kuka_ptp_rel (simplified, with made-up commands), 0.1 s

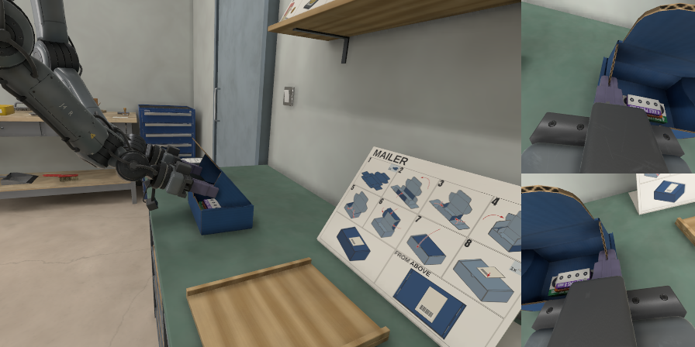R joints -21 -2 -31 65 46 16 21, 339 -153 125, 90 -22 -37, -25 -97 -2, 2. L joints -1 10 -68 59 49 1 36, 384 48 124, 91 -19 -37, -20 -98 2, 2. Torso joints 758. Base. Camera 10 -796 395, 58 76 -29, 81 -59 6

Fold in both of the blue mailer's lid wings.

R: GRIP(19.8)
L: GRIP(0.2)
